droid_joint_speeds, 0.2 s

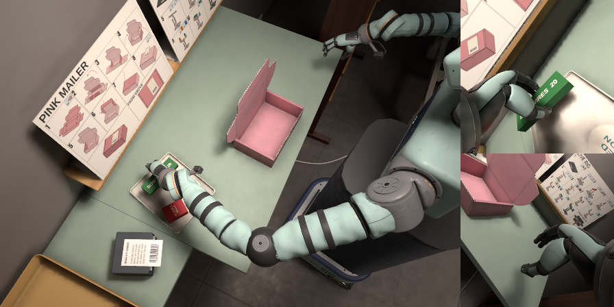R joints 7 66 -13 134 64 -66 45, 399 -256 149, 16 7 -98, 89 42 17, 49, tips 13 8 104, 18 70 106, 3 70 105. L joints 48 61 -51 64 80 -37 19, 624 429 80, 14 0 -99, -99 7 -14, 35, tips 13 -16 105, 17 -63 105, 3 -63 105. Torso joints 300. Base. Camera 215 633 1178, 23 -33 -92, -81 -59 1

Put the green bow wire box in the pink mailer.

[0.01, 0.00, 0.00, 0.00, 0.01, -0.01, 0.01, 0.38, 0.000, 0.000, 0.000, 0.000, 0.000, 0.000, 0.000, 0.000, 0.000, -0.06, 0.51, -0.14, 0.99, -0.52, -0.21, 1.16, 0.75, 0.000, 0.000, 0.000, 0.000, 0.000, 0.000, 0.000, 0.000, 0.000, -0.002, 0.000, 0.000, 0.00]
